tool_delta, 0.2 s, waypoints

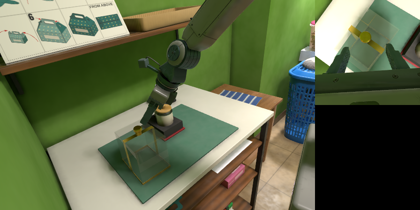R -74 315 536, -56 82 13, 23 0 97, 70. Camera 543, -6 47 88, 99 14 0

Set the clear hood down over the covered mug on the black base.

R500494500500500501500
